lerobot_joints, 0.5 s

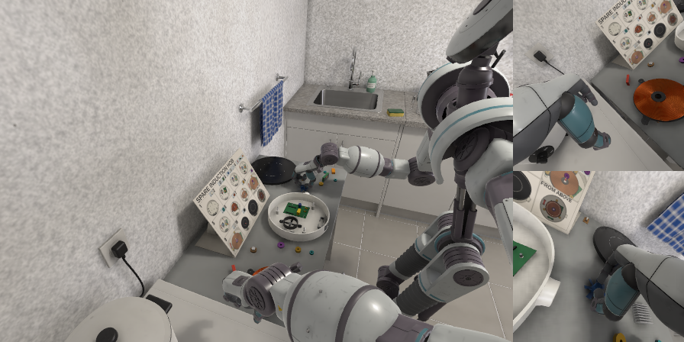R joints 5 26 -7 118 7 -74 30, 542 -301 797, 0 -1 -100, 98 -22 1, 5, tips 24 38 133, 27 73 136, 9 54 85. L joints 28 94 -44 115 72 -27 14, 522 501 955, 1 0 -100, -95 31 -1, 50, tips 21 -10 153, 21 -106 155, 8 -54 93. Torso joints 549. Base. Camera 301 879 1702, 33 -76 -56, -93 -37 -4
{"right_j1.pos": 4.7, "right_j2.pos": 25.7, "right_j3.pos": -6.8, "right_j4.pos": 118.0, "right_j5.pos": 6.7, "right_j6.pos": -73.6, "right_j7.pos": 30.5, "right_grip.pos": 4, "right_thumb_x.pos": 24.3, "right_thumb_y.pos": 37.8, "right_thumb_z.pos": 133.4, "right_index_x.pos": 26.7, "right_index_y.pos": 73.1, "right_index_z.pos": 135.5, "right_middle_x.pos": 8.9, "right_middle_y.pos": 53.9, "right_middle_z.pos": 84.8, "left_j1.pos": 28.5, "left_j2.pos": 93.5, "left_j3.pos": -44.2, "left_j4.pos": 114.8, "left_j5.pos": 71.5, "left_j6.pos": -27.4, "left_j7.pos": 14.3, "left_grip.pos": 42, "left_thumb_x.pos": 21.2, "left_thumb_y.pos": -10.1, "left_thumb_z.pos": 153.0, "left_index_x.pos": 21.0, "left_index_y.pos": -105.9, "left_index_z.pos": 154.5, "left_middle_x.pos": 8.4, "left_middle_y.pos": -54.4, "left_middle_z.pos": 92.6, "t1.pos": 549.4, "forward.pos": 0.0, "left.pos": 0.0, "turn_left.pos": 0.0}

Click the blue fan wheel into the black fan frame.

{"right_j1.pos": 5.0, "right_j2.pos": 25.9, "right_j3.pos": -6.6, "right_j4.pos": 118.9, "right_j5.pos": 7.0, "right_j6.pos": -74.8, "right_j7.pos": 30.4, "right_grip.pos": 0, "right_thumb_x.pos": 24.5, "right_thumb_y.pos": 44.7, "right_thumb_z.pos": 130.9, "right_index_x.pos": 28.0, "right_index_y.pos": 66.2, "right_index_z.pos": 132.3, "right_middle_x.pos": 8.9, "right_middle_y.pos": 55.0, "right_middle_z.pos": 79.4, "left_j1.pos": 28.5, "left_j2.pos": 93.5, "left_j3.pos": -44.2, "left_j4.pos": 114.8, "left_j5.pos": 71.5, "left_j6.pos": -27.4, "left_j7.pos": 14.3, "left_grip.pos": 41, "left_thumb_x.pos": 21.2, "left_thumb_y.pos": -10.4, "left_thumb_z.pos": 153.0, "left_index_x.pos": 21.0, "left_index_y.pos": -106.1, "left_index_z.pos": 154.5, "left_middle_x.pos": 8.4, "left_middle_y.pos": -54.0, "left_middle_z.pos": 91.8, "t1.pos": 549.4, "forward.pos": 0.0, "left.pos": -0.1, "turn_left.pos": 0.0}
